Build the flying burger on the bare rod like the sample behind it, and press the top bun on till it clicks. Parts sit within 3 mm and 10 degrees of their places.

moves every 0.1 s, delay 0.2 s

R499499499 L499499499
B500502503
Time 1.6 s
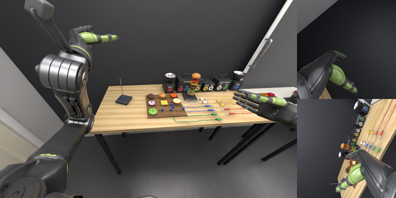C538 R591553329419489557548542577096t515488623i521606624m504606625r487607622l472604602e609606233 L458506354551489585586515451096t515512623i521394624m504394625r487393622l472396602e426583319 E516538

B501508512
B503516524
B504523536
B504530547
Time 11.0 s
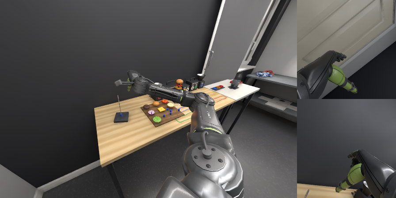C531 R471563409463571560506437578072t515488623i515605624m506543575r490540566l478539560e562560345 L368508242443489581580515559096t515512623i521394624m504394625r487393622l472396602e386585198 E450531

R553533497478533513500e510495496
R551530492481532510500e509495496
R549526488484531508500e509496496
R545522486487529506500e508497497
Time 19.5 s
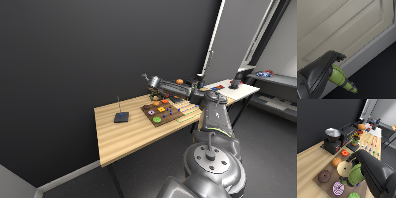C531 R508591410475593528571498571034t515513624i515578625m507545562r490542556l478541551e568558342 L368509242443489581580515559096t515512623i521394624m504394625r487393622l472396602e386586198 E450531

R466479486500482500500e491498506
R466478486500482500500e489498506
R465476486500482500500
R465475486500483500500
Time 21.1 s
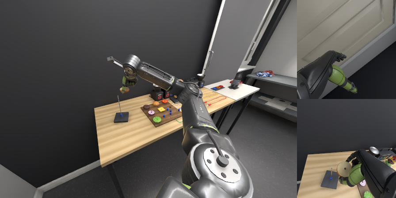C531 R461565393463593506511498599034t515513624i516578625m507545562r490542556l478541551e545552350 L368509242443489581580515559096t515512623i521394624m504394625r487393622l472396602e386586198 E450531

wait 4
R501499498
hold
hold
R501498499
hold
R499499499
R489501500
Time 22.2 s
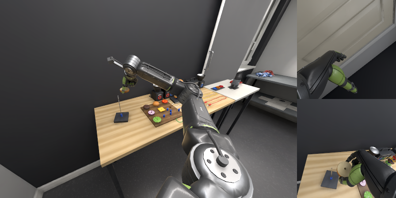C531 R462565393463593506511498599034t515513624i516578625m507545562r490542556l478541551e546553350 L368509242443489581580515559096t515512623i521394624m504394625r487393622l472396602e387586198 E450531

R480504501
R476506501
R477506501
R483507501
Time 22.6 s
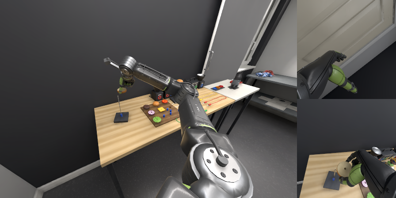C531 R453568394463593506511498599034t515513624i516578625m507545562r490542556l478541551e539553351 L368509242443489581580515559096t515512623i521394624m504394625r487393622l472396602e387586198 E450531

R489508500
R495508499500500500500
R497509499
R499507499
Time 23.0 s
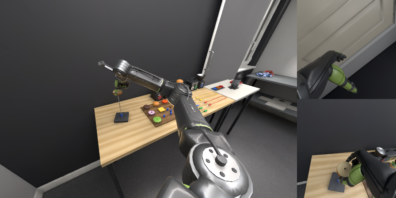C531 R449571394463593506511498599034t515513624i516578625m507545562r490542556l478541551e535554352 L368509242443489581580515559096t515512623i521394624m504394625r487393622l472396602e387586198 E450531

R500505499
R501504499
R502503498
hold
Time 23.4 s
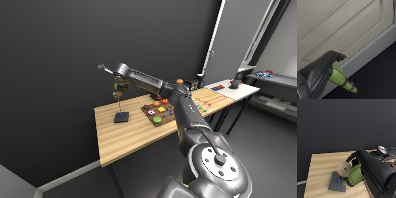C531 R448575394463593505511498599034t515513624i515578625m507545562r490542556l478541551e535556352 L368509242443489581580515559096t515512623i521394624m504394625r487393622l472396602e387586198 E450531

hold
R500498499
hold
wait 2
R501507499
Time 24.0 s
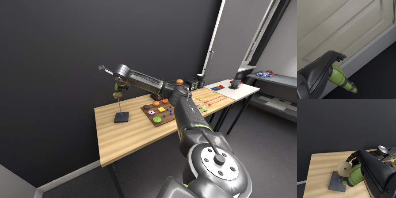C531 R449575394463593505511498599034t515513624i515578625m507545562r490542556l478541551e535556352 L368509242443489581580515559096t515512623i521394624m504394625r487393622l472396602e387586198 E450531

R501516499
R500526499
R500534499
R501540499e506510499
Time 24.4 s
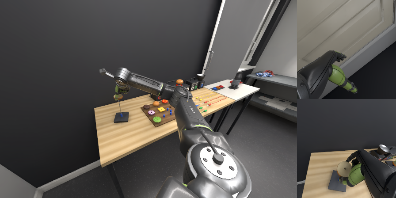C531 R448582394463593506511498599034t515513624i516578625m507545562r490542556l478541551e537559352 L368509242443489581580515559096t515512623i521394624m504394625r487393622l472396602e387586198 E450531

R501542498
R500542498
R500541499
R501533499
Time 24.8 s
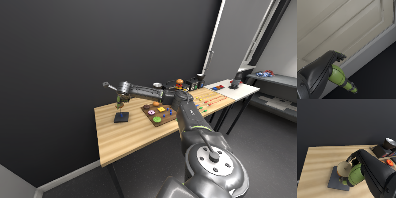C531 R449601394463593506510498599034t515513624i515578625m507545562r490542556l478541551e539564351 L368509242443489581580515558096t515512623i521394624m504394625r487393622l472396602e386585198 E450531

R501525498
R501516498
R500508499
R500502499
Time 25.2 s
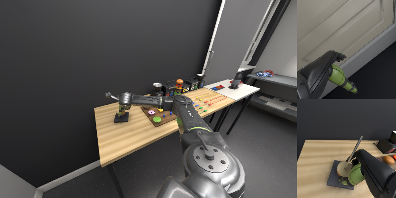C531 R449613394463593506510498599034t515513624i516578625m507545562r490542556l478541551e540569350 L368509242443489581580515558096t515512623i521394624m504394625r487393622l472396602e387585198 E450531

hold
hold
R500499499t500511499i500488498r500501499
R502498499t500504500i500496500r500501500
R509496498t500499500i500501500r500499500
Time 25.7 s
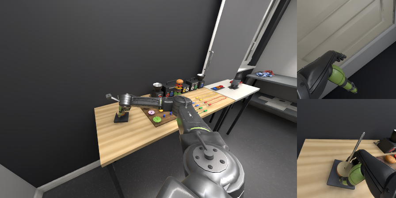C531 R449613394463593506511498599034t516513624i515578625m507545562r490542556l478541551e539569350 L368509242443489581580515559096t515512623i521394624m504394625r487393622l472396602e386586198 E450531

R518495497t500497500i501503500r500499500
R528493496t499495500i500505500
R535492496500501500500t499494500i500507500m500499505r500499504l500500503
R542493497499505500500t499496500m500498507l500499503
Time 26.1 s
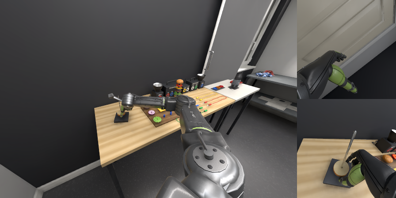C531 R456612393463593506511498599039t516510624i516582625m507545562r490542556l478541551e547567349 L368509242443489581580515558096t515512623i521394624m504394625r487393622l472396602e387585198 E450531

R547495497499508499500m500499508r500499507l501498506
R550498498500510499500m500500506l500499503
R551500500500512499500m500500505r500500504l500500503
R551499502499513499500r500500502l500500502
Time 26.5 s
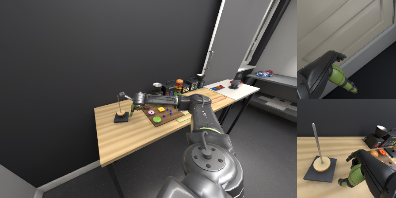C531 R476610393465593510521498598045t515506624i515587625m507544571r490540563l479539556e562563345 L368509242443489581580515558096t515512623i521394624m504394625r487393622l472396602e386586198 E450531

R551499502499514499500t500501500r500500502
R550499501499514499500l500500502
R550498500499514499500
R550497498500514499500l501500501
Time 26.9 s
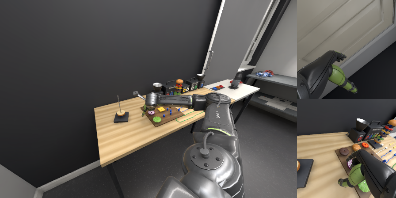C531 R498611394468594516541499591044t515506624i515587625m507543574r490540566l478540558e575557337 L368509242443489581580515558096t515512623i521394624m504394625r487393622l472396602e386586198 E450531

R550498497500513498500
R548499495499511499500
R545499495499509499500e521489478
R535499495500506499500
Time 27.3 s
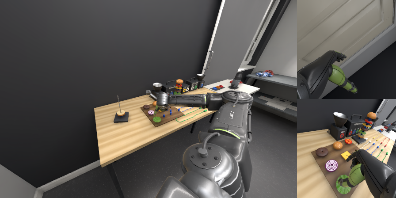C531 R521610394473594521558499581044t515506624i515587625m507543574r490540566l479540559e586550328 L368509242443489581580515558096t515512623i521394624m504394625r487393622l472396602e386586198 E450531

R522499496500504500500
R511500497
hold
R499499499500500499500
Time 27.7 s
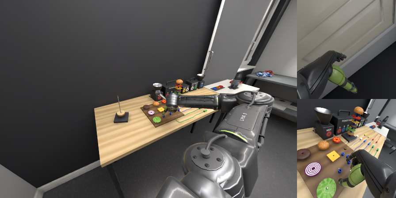C531 R532611392475594522564499577044t515506624i515587625m507543574r490540566l479540559e591548322 L368509242443489581580515559096t515512623i521394624m504394625r487393622l472396602e386586198 E450531

hold
hold
hold
hold
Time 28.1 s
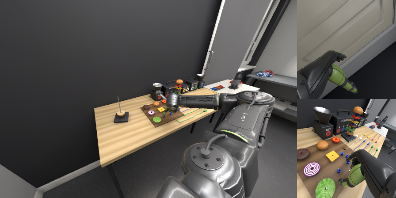C531 R532611392475594522564498577044t515506624i515587625m507543574r490540566l479540559e591548322 L368509242443489581580515559096t515512623i521394624m504394625r487393622l472396602e386586198 E450531

hold
hold
R499498500
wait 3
R498501500t500504500i500495500
R497503501
R498504502t500504500i500495500
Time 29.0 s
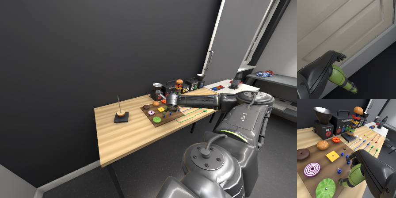C531 R531611393475594522564498577044t515506624i515587625m507543574r490540566l479540559e590548323 L368509242443489581580515559096t515512623i521394624m504394625r487393622l472396602e386586198 E450531

R498505502t500504500i500495500
R498505501t500504500i500495500
R498505501i500495500
R498505501t500504500i499495500
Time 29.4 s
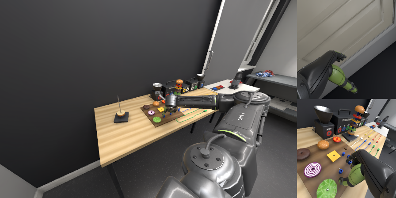C531 R530614394475594522564498577035t515512624i515580626m507543574r490540566l479540559e589549325 L368509242443489581580515559096t515512623i521394624m504394625r487393622l472396602e386586198 E450531

R498504501t500504500i499495500
R499504501t500504500i500495500
R499505500t500504500i500494500
R499505500t500504500i500494500
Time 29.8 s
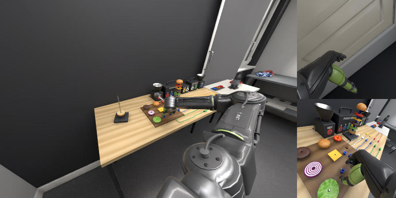C531 R530616395476594522564498577028t515516624i515574626m507543574r490540566l479540559e588550326 L368509242443489581580515558096t515512623i521394624m504394625r487393622l472396602e386586198 E450531

R499504500t500504500i500494500
R499503499501500501500t500504500i500494500
R499503499t500505500i500494500
R500503499500500500500t500505500i501494500
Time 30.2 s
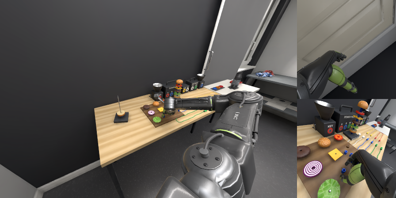C531 R529619395475594522563498577020t515521624i515567626m507543574r490540566l479540559e587550327 L368509242443489581580515559096t515512623i521394624m504394625r487393622l472396602e386586198 E450531

R500503499t500505500i501494500
R500502499t500505500i501494500
R500501499t500505500i501494500
Rt500505500i501494500
